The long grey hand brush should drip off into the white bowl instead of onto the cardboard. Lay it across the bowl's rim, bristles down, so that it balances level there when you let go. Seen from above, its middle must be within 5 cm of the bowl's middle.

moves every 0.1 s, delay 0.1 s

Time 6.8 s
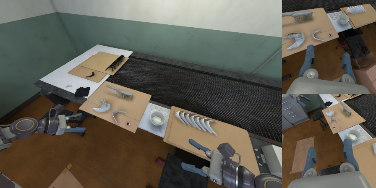C550 R540599265430552549556497583072e600569179 L426615301564565540552501414072e419537256

hold
B499502497
B497507491
B494514481
B491521471
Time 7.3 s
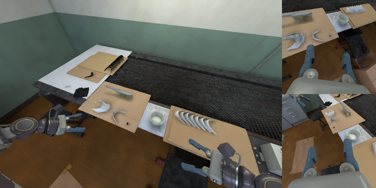C550 R540599265430552549556497583072e601569180 L427615301564565540552501414072e420537256

B488527462
B486534453
B484540445
B482545438
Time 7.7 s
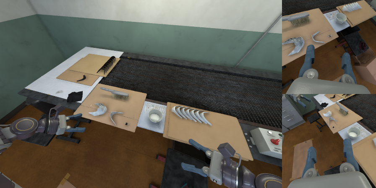C550 R540599265430552549556497583072e602569182 L427615301564565540552501414072e420537255

B481549433
B480553427
B479556423
B478559420
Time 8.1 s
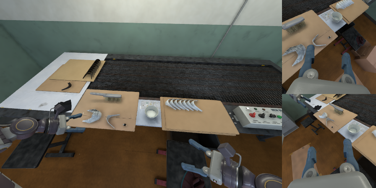C550 R540599265430551549556497583072e600569179 L426615301564565540551501414072e419537256

B477560418
B477561417
B477560417
B478559419
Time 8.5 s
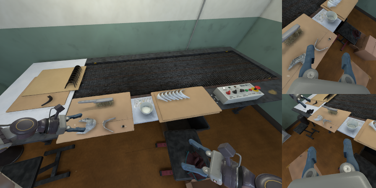C550 R540599264430551550556497583072e604569183 L426615301564565540551501414072e421537254

B479557422
B480554426
B481550431
B482546437
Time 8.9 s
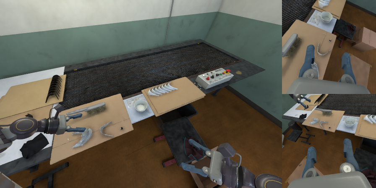C550 R540599265430551550556497583072e603569182 L426615301564565540551501414072e421537255

B483541444
B485535451
B488529460
B491522469
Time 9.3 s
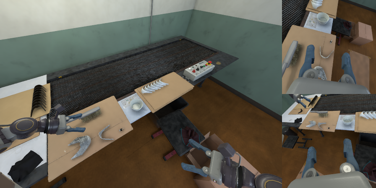C550 R540600264430551549556497583072e600569179 L426615301564565540551501414072e420537256

B493515478
B496509488
hold
hold
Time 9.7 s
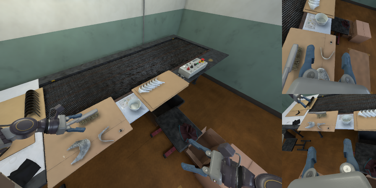C550 R540600265430551549556497583072e600569179 L426615301564565540552501414072e420537256

hold
hold
hold
hold
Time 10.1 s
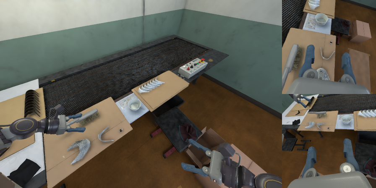C550 R540599265430551549556497583072e600569179 L426615301564565540552501414072e420537256

hold
L491505505499500501500
L480510511498499502500
L466516519497498504500
L458519524496498506500
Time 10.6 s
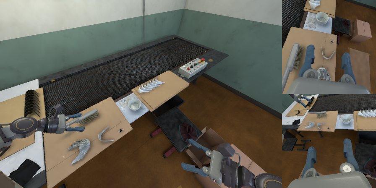C550 R540599265430552549556497583072e600569179 L424617302564566539552501414072e417538257

L452523527495497508500
L449524529494496510500
L448526529493496510500
L449527530493496510500
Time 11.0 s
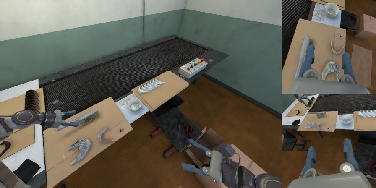C550 R540599265430551549556497583072e600569179 L408624311557574536554500416072e408546262

L452530530494496510500
L457531530495496509500
L468532527496497508500
L479531523497497506500
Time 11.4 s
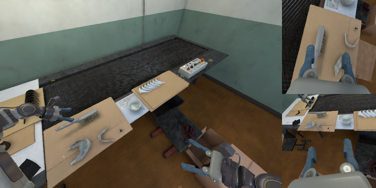C550 R540599265430551549556497583072e600569179 L392634322547582532557499418072e399558267

L491527516
L499521511
L502513506500499502500
L502507504
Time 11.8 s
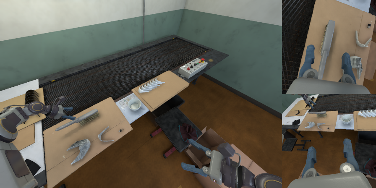C550 R540599265430552549556497583072e600569179 L387644328543585530559499419072e396568271

L502503502
hold
hold
hold
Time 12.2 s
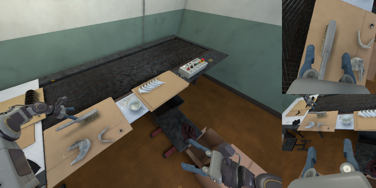C550 R540600265430552549556497583072e600569179 L388646329541586530559500419072e396568272

L505512504500500500489
L510524509
L516536513
L518539514
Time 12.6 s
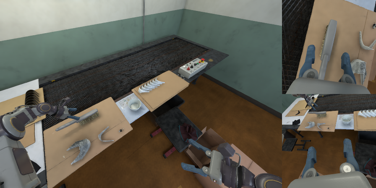C550 R540600265430552549556497583072e600569179 L390651331542586530559500419066e397570273

L516537513
L513530511
L509521508
L506514505
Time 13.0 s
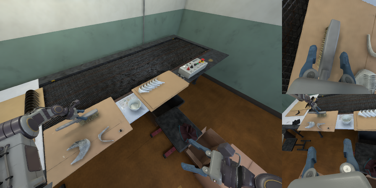C550 R540599265430552549556497583072e600569179 L395663335542586530559500419061e398579277

hold
hold
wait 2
L501500500500500500460
L501500500500500500460
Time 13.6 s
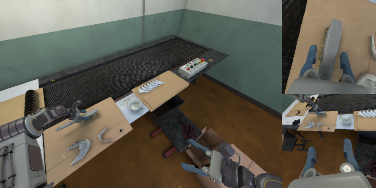C550 R540599265430552549556497583072e600569179 L396666336541586530559500419061e398582278

L500500500500500500460
L500500500500500500460
L500500500500500500460
L500500500500500500460
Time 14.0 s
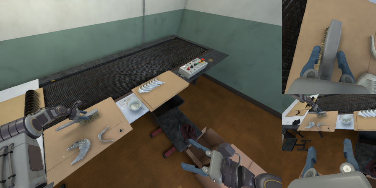C550 R540599265430551549556497583072e600569179 L397666336541586530559500419040e398582278

L500500500500500500464
hold
hold
hold
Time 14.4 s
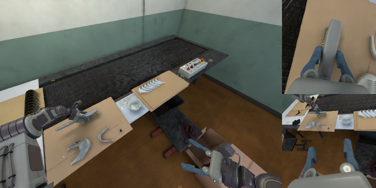C550 R540599265430552549556497583072e600569179 L397666336541586530559500419035e398582278

L500494500e502498502
L500484500
L503470502500499500500
L508456504500497500500
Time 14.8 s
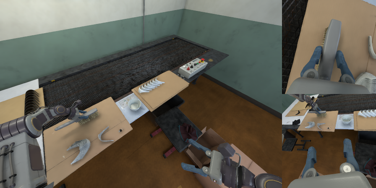C550 R540599265430552549556497583072e600569179 L397663336541586531559500420035e399581278

L518451507500494500500
L533454512500491500500
L547466516500489500500
L557480520500487500500
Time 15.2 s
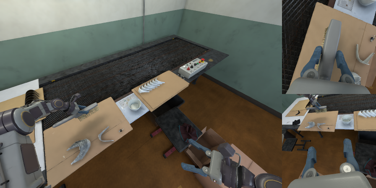C550 R540600265430551549556497583072e600569179 L406646339538586535567500426035e408563277

L561491521500486500500e544481508
L562498521500486500500e545488509
L563500520500486500500
L564500520500486500500
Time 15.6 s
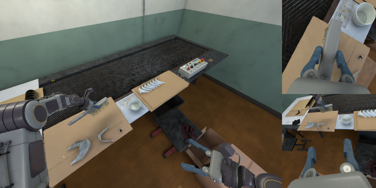C550 R540599265430552549556497583072e600569179 L425644346532586540578500437035e420559279

L563500520500486500500
L562500520500487500500
L557500519500488500500e528505504
L551500517501491500500e518507504
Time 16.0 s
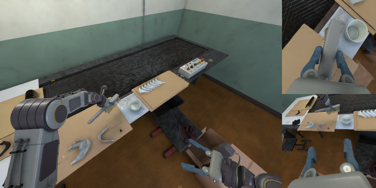C550 R540599265430552549556497583072e600569179 L447645353525586545587500451035e434558281

L541499513501493500500e510507504
L531499510501495500500e506507504
L521498507e502506504
L512498505500498500500e499504503
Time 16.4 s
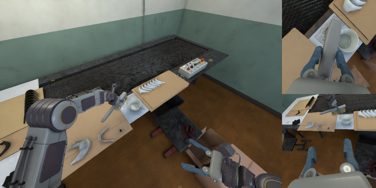C550 R540599265430552549556497583072e600569179 L462645357521585547591500459035e440561283

L506499503
L502499501
hold
hold
hold
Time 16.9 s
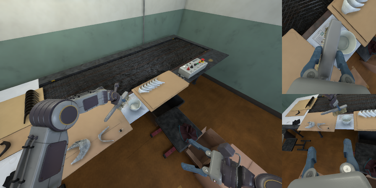C550 R540600265430552549556497583072e600569179 L464645358521586547591500459035e440562284

L512500504e502506503
L525500508e506512506
L540501512e513520508
L549502515e520527509
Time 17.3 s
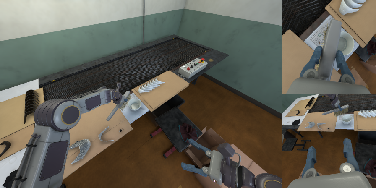C550 R540600265430552549556497583072e600569179 L469645360521586547591500459035e440563284

L550506515e525533509
L545511513e527536508
L532516509
L520519506
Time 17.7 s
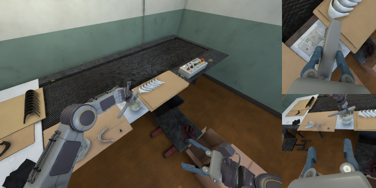C550 R540599265430552549556497583072e600569179 L486649365521586547592500460035e450577288

L510516503
L503511501
L501505500
hold
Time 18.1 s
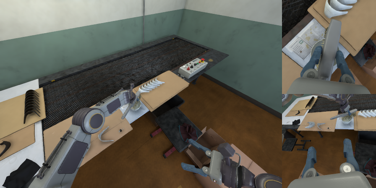C550 R540600265430552549556497583072e600569179 L489653365521585548591500460035e453582288

hold
hold
L500500501500500500537
hold
hold
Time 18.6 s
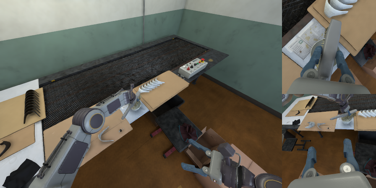C550 R540600265430552549556497583072e600569179 L489653365521585548591500460036e453582288

hold
hold
hold
hold
